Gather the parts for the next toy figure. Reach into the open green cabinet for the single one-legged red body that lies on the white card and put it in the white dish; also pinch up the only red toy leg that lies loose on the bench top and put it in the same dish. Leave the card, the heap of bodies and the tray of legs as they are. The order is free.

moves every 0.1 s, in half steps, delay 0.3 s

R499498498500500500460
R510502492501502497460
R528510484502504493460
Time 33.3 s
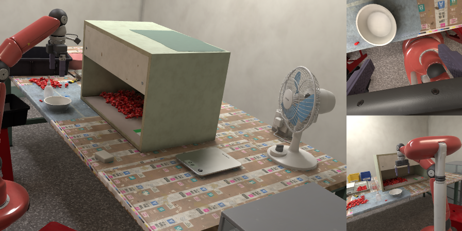C521 R388631682500600500556500417110e347618620

R550518473504506488460
R571526466507508483464
R583530459508510480500
R591532457508512478500
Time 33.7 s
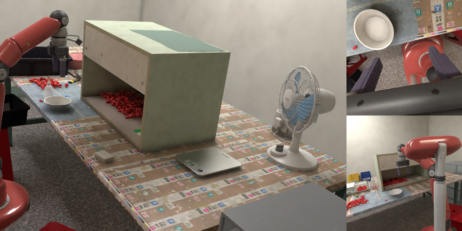C521 R392633681503600501555499416073e347618619

R593534456508512478500
R595534455509512478500
R595532455509512478500
R594532453509512476500
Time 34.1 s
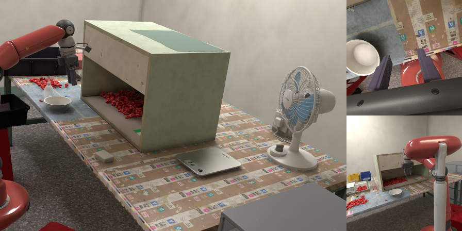C521 R408639674515599505549497413044e344617613

R594532453509512476500
R592532454509512478500
R593532456508512478500
R595532455507514477500
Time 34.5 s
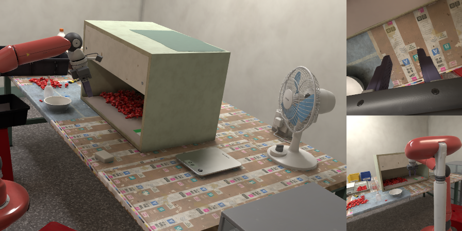C521 R430647663533594509539495408044e343617610

R595532455509514476500
R592532454509512478500
R592532454509512478500
R593530456507512477500
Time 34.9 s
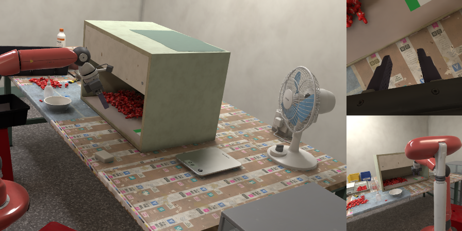C521 R447653655547588510531495405044e344617610

R592530454507512477500
R592532454509512478500
R586530456509512478500
R578526461508510480500
